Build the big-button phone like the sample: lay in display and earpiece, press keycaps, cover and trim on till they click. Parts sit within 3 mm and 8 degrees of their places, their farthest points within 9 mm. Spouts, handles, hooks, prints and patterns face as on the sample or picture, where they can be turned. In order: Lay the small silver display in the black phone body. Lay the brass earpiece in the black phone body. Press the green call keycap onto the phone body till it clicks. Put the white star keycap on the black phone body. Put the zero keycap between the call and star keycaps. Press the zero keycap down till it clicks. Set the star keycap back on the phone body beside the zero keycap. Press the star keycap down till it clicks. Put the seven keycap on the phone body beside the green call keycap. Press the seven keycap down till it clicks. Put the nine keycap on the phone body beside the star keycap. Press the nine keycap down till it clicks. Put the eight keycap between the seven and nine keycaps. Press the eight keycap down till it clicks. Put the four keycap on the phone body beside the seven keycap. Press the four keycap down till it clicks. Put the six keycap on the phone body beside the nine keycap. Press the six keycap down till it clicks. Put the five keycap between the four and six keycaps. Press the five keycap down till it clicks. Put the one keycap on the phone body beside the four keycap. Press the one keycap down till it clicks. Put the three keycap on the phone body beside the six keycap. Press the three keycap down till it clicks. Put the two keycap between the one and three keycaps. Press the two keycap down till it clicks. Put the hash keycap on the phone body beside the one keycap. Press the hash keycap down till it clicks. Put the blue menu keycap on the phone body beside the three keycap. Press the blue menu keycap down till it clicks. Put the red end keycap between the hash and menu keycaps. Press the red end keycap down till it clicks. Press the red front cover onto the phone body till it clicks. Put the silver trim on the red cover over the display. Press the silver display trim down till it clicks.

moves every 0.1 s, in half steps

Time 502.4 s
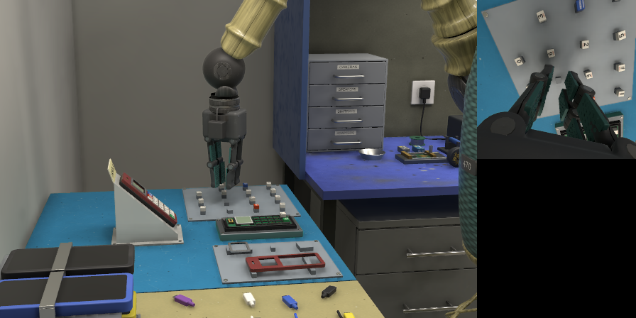C515 R492597589502600501587499452021e563442584

R465506542500598502500e481524453
R468506538500590502500e479526455
R471508531500576502500e479526461
R477510524500560502500e480524467
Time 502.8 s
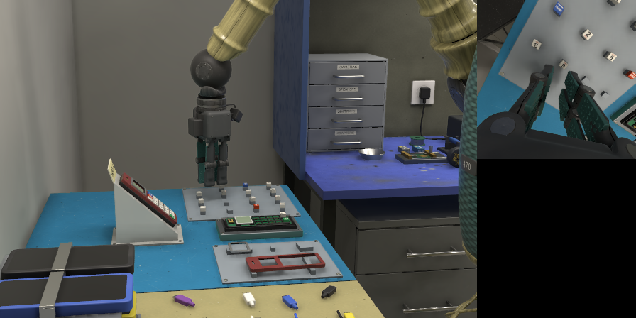C515 R485599597501600499541499409021e558448575

R485512513502540502500e484518476
R493510505502524500500e491512484
R500506502500512500500e496508491
hold
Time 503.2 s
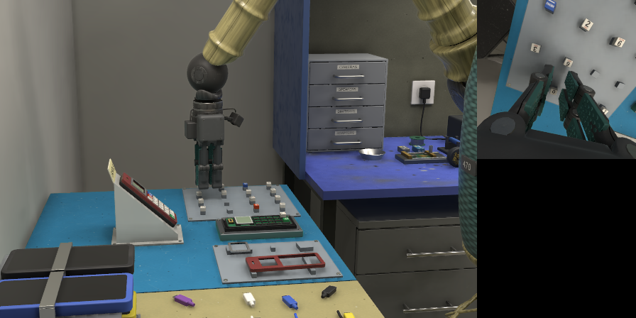C515 R483601598501600500525499403021e555451572

hold
hold
R498510498
R499518496500500498500
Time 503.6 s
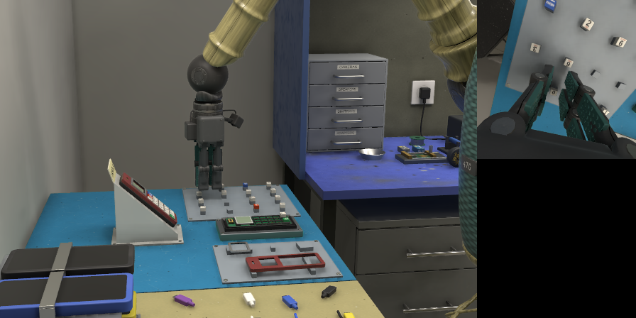C515 R483602598501600500526500403021e555451572

R499518496
R498510498
R500504500
hold
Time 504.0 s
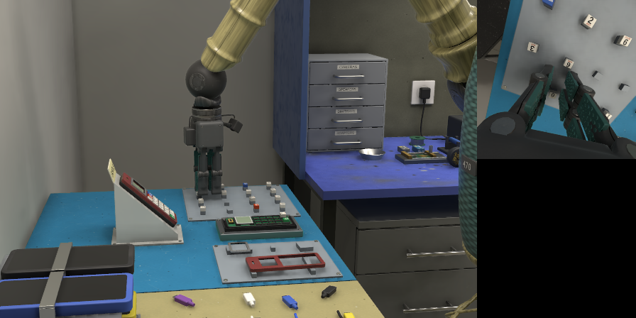C515 R483604598501600500526499403021e553453571

R500500500500498500488
hold
R500500500500500500500
hold
hold
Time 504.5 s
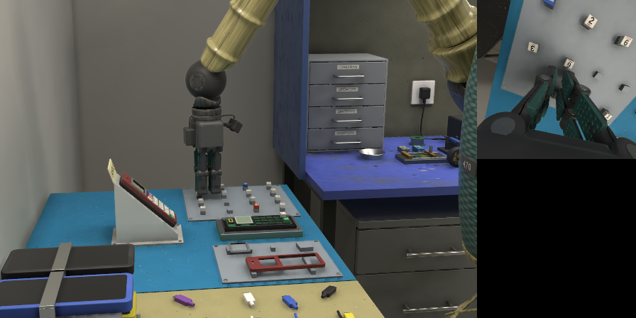C515 R483604598501600500526499403011e553453572

hold
R502492500
R502484498500498500500
R508474491500486500500
R516472483500470500500
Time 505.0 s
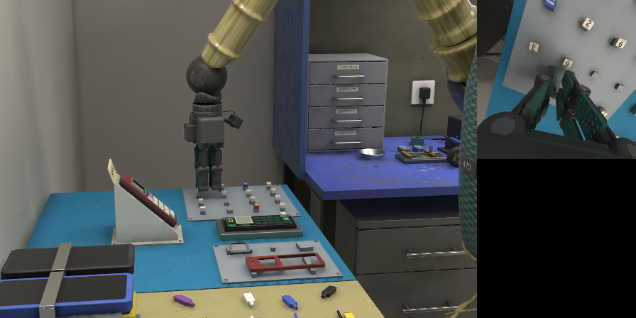C515 R484601597501600500530499405011e555451571

R526476473500450500500
R536486463500434500500e530468533
R538492457500416500500e526468544
R538496455500404500500e518474549
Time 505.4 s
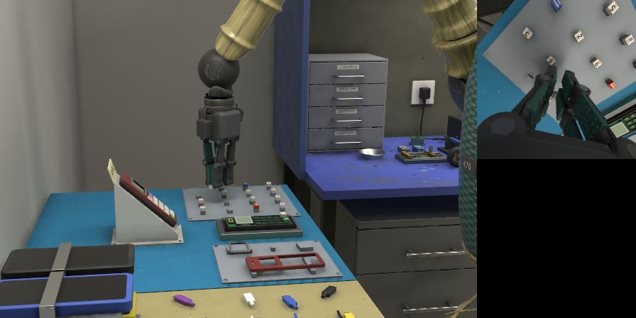C515 R491598590501600500572500431011e562444578

R534500454500400500500e514480552
R534500452500398498500e510484551
R535500450500398498500
R534500446498398500500
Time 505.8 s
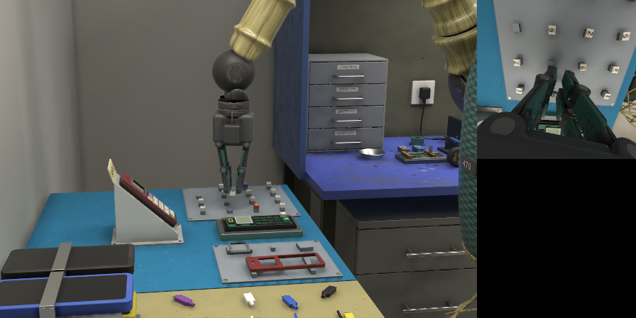C515 R498598579501600502600499501011e565440587

R534500444498396500500
R534498444500398500500
R535498440500400500500e493500542
R539500439500400498500
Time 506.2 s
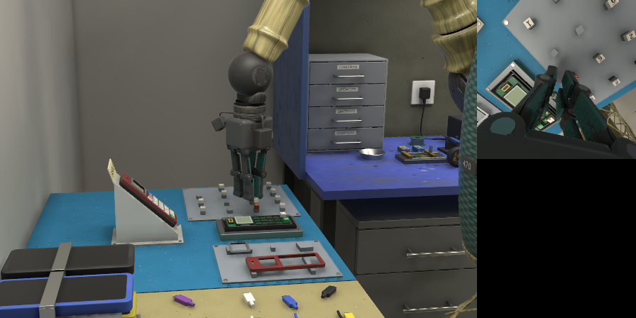C515 R506598566499600501570500572011e565439596

R541502441500402498500
R539502439498408500500
R536504446498424500500
R530508461500442498500e480512518
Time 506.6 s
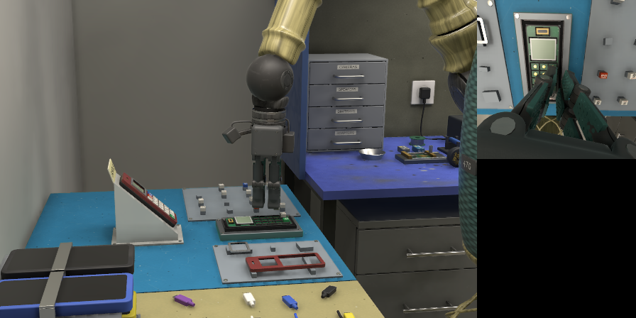C515 R514598553499600501508499600011e563440600

R519508475500460498500e481512514
R509508488498476500500
R504504493498490500500
hold
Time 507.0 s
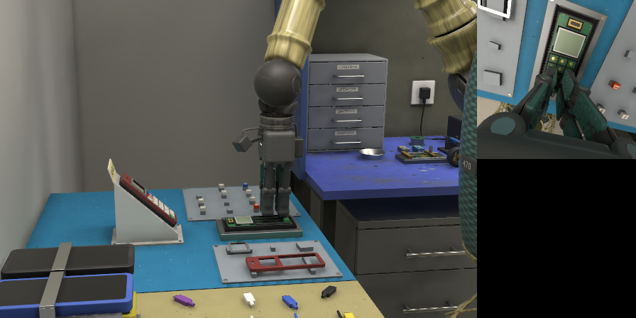C515 R517600550499600501487499599011e560442602

R500500500
R500500502500500500500
hold
R500504500
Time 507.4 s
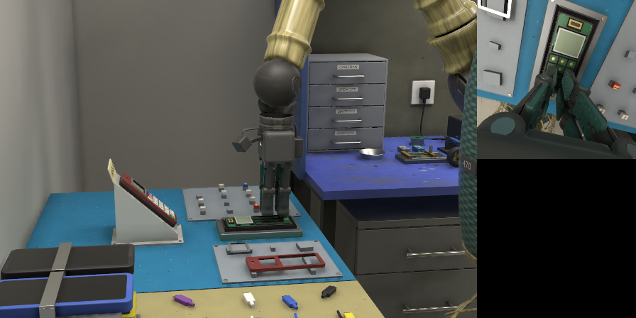C515 R516600550499600500487499599011e560442602

R500510500
R500510500
R500506500
hold
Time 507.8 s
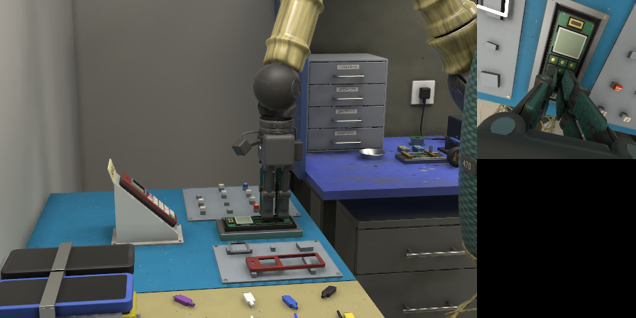C515 R516601550500600501487499599011e559443601

hold
R500502500500500500505
hold
hold
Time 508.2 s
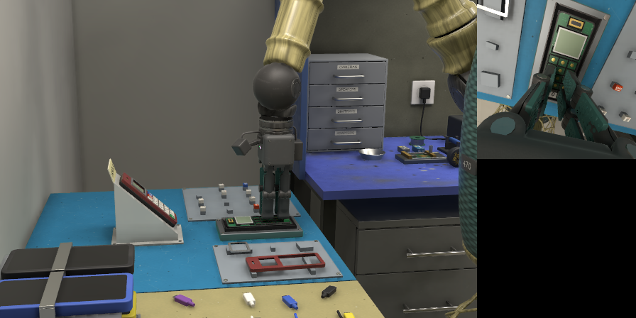C515 R516601550500600501487499599016e559443601

hold
R500500500
R502496500
R502494500500500500484
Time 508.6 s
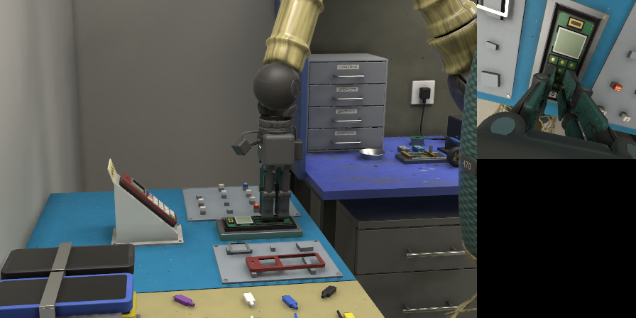C515 R516601550500600501487499599016e559443601

hold
hold
hold
R502502500
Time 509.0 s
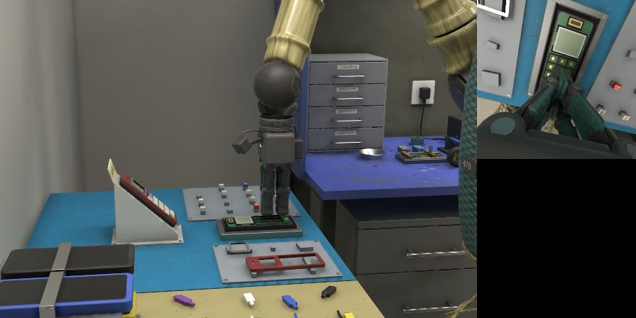C515 R517601550500600501487499599000e559443602

R504506501
R502510500
R500510498
R500516498
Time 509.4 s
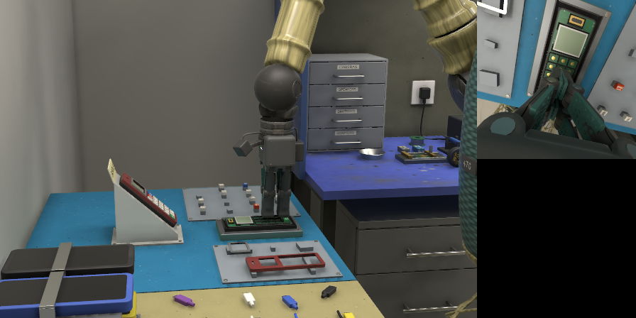C515 R517602550500600501487499599000e559443601

R500532500
R500538500
R500538500
hold
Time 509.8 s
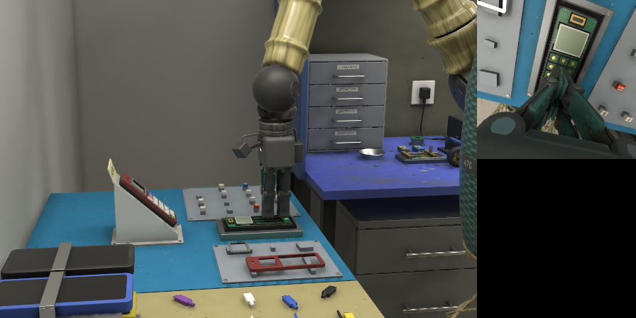C515 R517602550502600501487499599000e557444601

R496502499500500500500
hold
hold
hold
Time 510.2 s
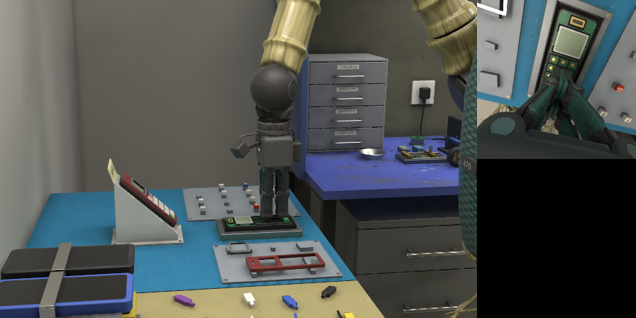C515 R516602550502600501487499599000e557444602

hold
hold
hold
R504502503499500504500
